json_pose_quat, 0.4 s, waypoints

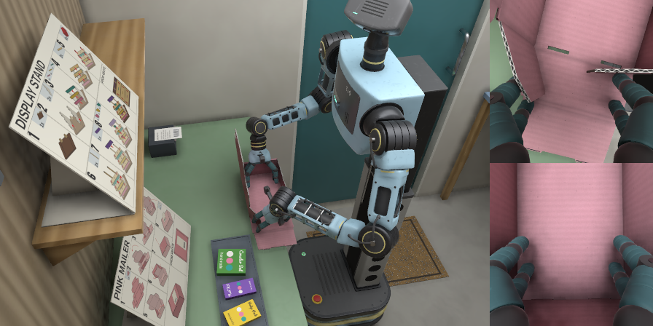R 359 -106 845, 0 46 -89, 100 0 0, 96, tips 19 -56 131, 19 56 131, -19 56 131, -19 -56 131. L 363 96 853, 9 -38 -92, -97 -26 1, 94, tips 19 55 132, 19 -55 131, -19 -56 131, -19 56 131. Base. Camera 569 1006 2068, -9 -70 -70, -99 15 -2
{"right": {"position": [0.359, -0.106, 0.845], "rotation": [0.166, -0.686, -0.688, -0.167], "gripper": 0.096, "thumb": [0.019, -0.056, 0.131], "index": [0.019, 0.056, 0.131], "middle": [-0.019, 0.056, 0.131], "ring": [-0.019, -0.056, 0.131]}, "left": {"position": [0.363, 0.096, 0.853], "rotation": [0.127, 0.777, -0.597, 0.155], "gripper": 0.094, "thumb": [0.019, 0.055, 0.132], "index": [0.019, -0.055, 0.131], "middle": [-0.019, -0.056, 0.131], "ring": [-0.019, 0.056, 0.131]}, "base": [0.000, 0.000, 0.000]}

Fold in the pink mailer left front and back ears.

{"right": {"position": [0.358, -0.106, 0.834], "rotation": [0.170, -0.685, -0.687, -0.170], "thumb": [0.019, -0.057, 0.131], "middle": [-0.019, 0.060, 0.131], "ring": [-0.019, -0.055, 0.132]}, "left": {"position": [0.361, 0.027, 0.852], "rotation": [0.147, 0.705, -0.678, 0.146], "gripper": 0.095, "thumb": [0.019, 0.056, 0.131], "index": [0.019, -0.056, 0.131]}}
